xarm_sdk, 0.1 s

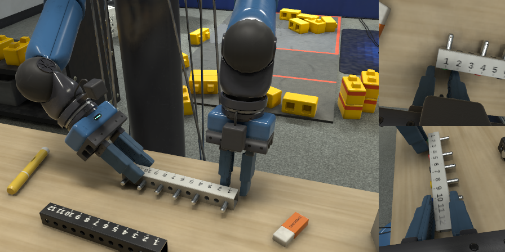R 363 -133 29, 52 60 -61, 75 -66 0, 25. L 444 7 18, 13 -11 -98, -66 -75 0, 23. Camera 895 -204 427, -82 25 -52, 31 95 -3
right.set_servo_cartesian([362.9, -132.9, 28.6, -179.7, -52.3, 48.4])
right.set_gripper_position(226)
left.set_servo_cartesian([443.9, 7.4, 17.6, 179.9, -10.0, -41.0])
left.set_gripper_position(204)

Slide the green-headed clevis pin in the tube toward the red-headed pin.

right.set_servo_cartesian([363.0, -132.9, 28.7, -179.5, -52.2, 48.3])
right.set_gripper_position(0)
left.set_servo_cartesian([446.6, 4.3, 18.4, 180.0, -10.0, -41.0])
